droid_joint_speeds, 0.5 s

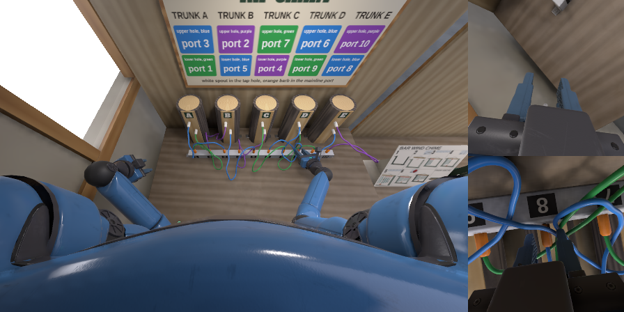R joints 36 3 75 59 -47 103, 557 -394 922, 85 15 -50, -18 98 0, 30. L joints 42 -8 141 20 -108 -90, 370 381 1123, 49 1 -87, -74 -53 -42, 36. Torso joints 831. Base. Head 0 62. Camera 94 0 1738, 47 0 -88, 0 -100 0

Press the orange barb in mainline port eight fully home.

[0.00, 0.01, -0.02, 0.01, 0.00, -0.01, 1.00, -0.01, 0.00, 0.00, 0.00, 0.00, 0.00, 0.62, 0.000, 0.000, 0.000, 0.000, 0.00, 0.00]
